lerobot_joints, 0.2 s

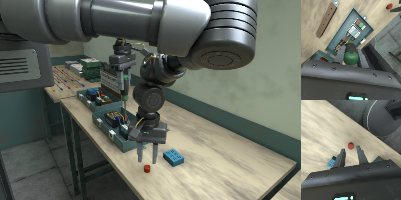R joints 87 44 -122 130 -64 -23 122, 349 -292 870, 0 0 -100, -76 65 0, 34. L joints 108 -9 -103 107 -70 11 147, 388 -52 1039, 2 0 -100, -86 -51 -1, 34. Torso joints 804. Camera 73 -736 1272, 50 78 -36, 85 -53 2
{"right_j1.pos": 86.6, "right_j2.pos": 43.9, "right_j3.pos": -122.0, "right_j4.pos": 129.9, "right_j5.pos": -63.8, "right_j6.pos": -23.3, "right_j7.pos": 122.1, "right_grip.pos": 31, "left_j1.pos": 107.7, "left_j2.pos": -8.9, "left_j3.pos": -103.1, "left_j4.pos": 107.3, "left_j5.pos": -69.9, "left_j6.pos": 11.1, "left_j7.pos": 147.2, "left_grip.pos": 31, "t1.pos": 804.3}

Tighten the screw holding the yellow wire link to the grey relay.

{"right_j1.pos": 86.5, "right_j2.pos": 43.9, "right_j3.pos": -122.0, "right_j4.pos": 129.7, "right_j5.pos": -63.8, "right_j6.pos": -23.2, "right_j7.pos": 121.8, "right_grip.pos": 31, "left_j1.pos": 106.9, "left_j2.pos": -9.1, "left_j3.pos": -103.6, "left_j4.pos": 106.8, "left_j5.pos": -69.9, "left_j6.pos": 10.5, "left_j7.pos": 148.2, "left_grip.pos": 0, "t1.pos": 804.3}
